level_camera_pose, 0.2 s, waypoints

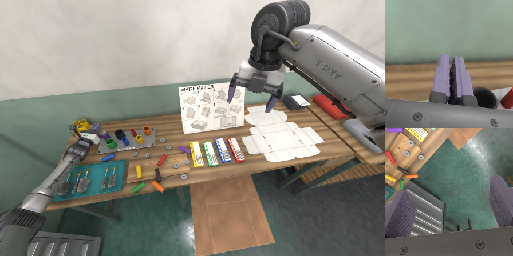R 161 249 313, 0 100 0, 91 0 -42, 94. L -542 604 524, 10 1 99, 99 0 -10, 4. Camera 740, 0 76 65, 100 0 0
R540562328500600500591500458094 L364651381510501599599500490004

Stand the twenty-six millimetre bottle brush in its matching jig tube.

L364652381510501599599500490000
